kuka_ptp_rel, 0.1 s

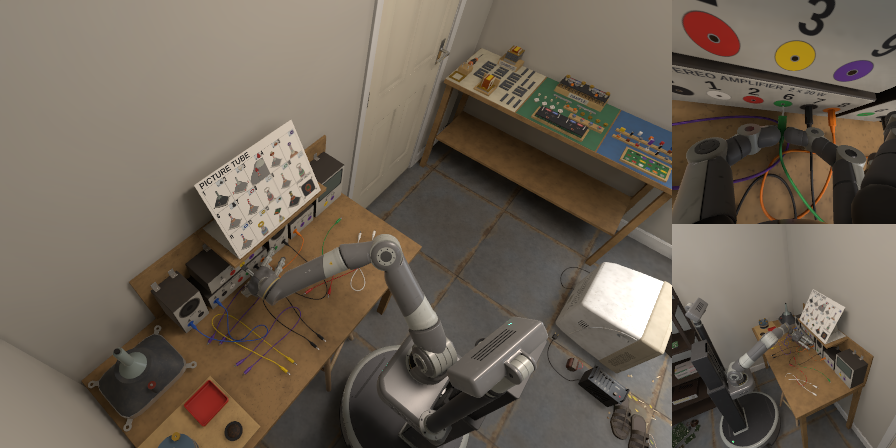R joints 20 50 61 96 105 -71 3, 766 156 47, 63 -21 -75, -1 -97 25, 3, tips 0 -17 159, 30 126 156, 0 10 161, -30 126 155. Torso joints 532. Camera 117 593 1460, 33 -49 -81, -77 -63 7

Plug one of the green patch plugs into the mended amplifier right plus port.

PTP_REL {A1 -0.15, A2 0.20, A3 -0.08, A4 -0.45, A5 0.03, A6 -0.01, A7 -0.28}
GRIP(0.0)
